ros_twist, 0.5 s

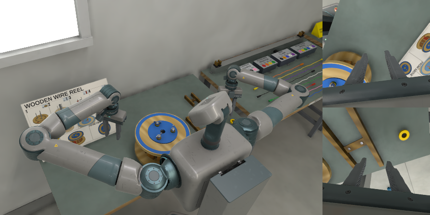R 352 -460 979, -24 16 -96, -55 -84 0, 55. L 453 214 1069, 0 0 -100, 78 63 0, 48. Base. Camera -363 559 2115, 57 -43 -69, -54 -84 8

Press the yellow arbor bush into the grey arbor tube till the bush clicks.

right_twist: {linear: {x: -0.010, y: -0.146, z: -0.130}, angular: {x: 0.08, y: 0.10, z: 0.08}}
right_gripper: {position: 0.055}
left_twist: {linear: {x: 0.000, y: -0.001, z: 0.000}, angular: {x: 0.00, y: 0.00, z: 0.00}}
left_gripper: {position: 0.048}
cmd_vel: {linear: {x: 0.000, y: 0.000}, angular: {z: 0.000}}
